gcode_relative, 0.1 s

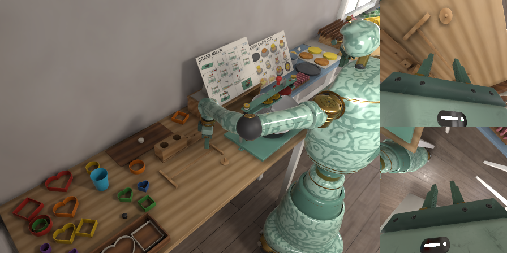R 256 -419 1118, 0 2 -100, 71 -71 -1, 31. L 435 466 965, -1 0 -100, -66 75 1, 48. Base. Camera -277 1222 1943, 56 -51 -65, -67 -74 0

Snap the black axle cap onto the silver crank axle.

T2 G91 G1 X1.3 Y17.0 Z-14.6 A0.1 B0.0 C-0.6 S47.9
